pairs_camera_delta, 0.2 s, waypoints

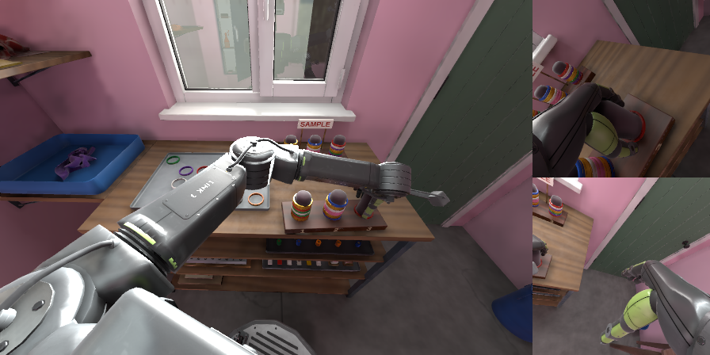R 519 1 225, 0 73 68, 39 -63 67, 96, tips 15 -12 123, 21 106 124, 4 106 125, -13 107 122, -28 104 102. L 322 90 571, 0 73 68, -45 61 -66, 65, tips 15 -4 124, 21 -85 126, 4 -84 125, -13 -80 122, -28 -94 107. Base. Head 23 43. Camera 511, 0 -73 -68

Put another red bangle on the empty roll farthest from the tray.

R: position x=+0 y=+0 z=+0 | L: position x=+0 y=-27 z=-24 rotation rx=-0.3 ry=+0.0 rz=+0.0 grip=+14 thumb thumb_x=+0 thumb_y=+6 thumb_z=+0 index index_x=+0 index_y=-7 index_z=+0 middle middle_x=+0 middle_y=-7 middle_z=+0 ring ring_x=+0 ring_y=-12 ring_z=+0 little little_x=+0 little_y=+1 little_z=+0 | base forward=+0 left=+0 turn_left=+0.0
